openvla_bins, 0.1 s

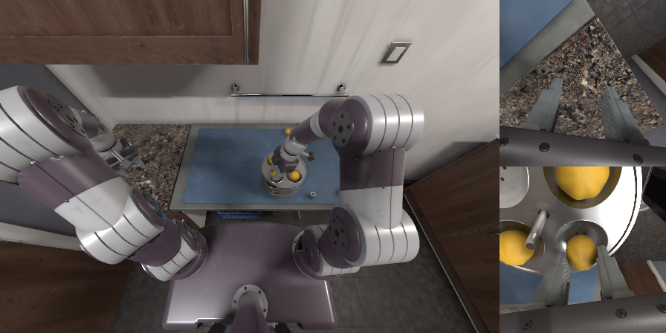R 105 26 691, -25 56 79, 20 83 -52, 35. L -426 8 611, -5 48 88, -75 56 -35, 50. Base. Head 0 57. Camera 1653, 0 -54 -84

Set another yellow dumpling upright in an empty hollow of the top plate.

128 129 130 128 128 128 92 128 128 128 128 128 128 134 128 128 128 128 128
